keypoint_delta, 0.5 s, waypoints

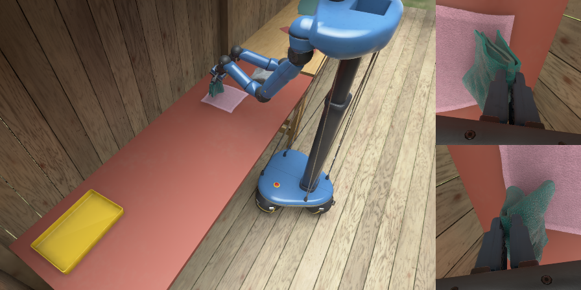R -14 1079 1684, -46 87 18, 71 48 -51, 11. L -64 1079 1604, -34 87 36, -74 -48 46, 9. Base. Camera 2055, -2 73 69, 100 3 0

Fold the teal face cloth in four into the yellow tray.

R445504520495493508485491509 L429503518511493520501491522 B500500500
